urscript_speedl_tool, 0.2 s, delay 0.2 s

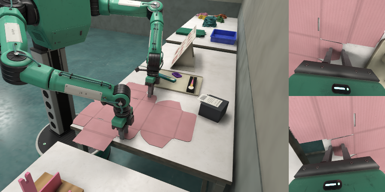R -61 605 659, 4 100 8, 35 -9 93, 30. L 66 607 1013, -3 100 -8, 33 9 94, 30. Base. Camera 1422, 3 52 85, 100 -5 0

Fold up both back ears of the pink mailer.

speedl(in_tool([0.000, 0.023, -0.073, -0.11, 0.00, -0.04]), a=5) # right
rq_move(186) # right
speedl(in_tool([0.000, -0.028, -0.071, 0.08, 0.00, 0.00]), a=5) # left
rq_move(186) # left
set_base([0.000, 0.000, 0.00])
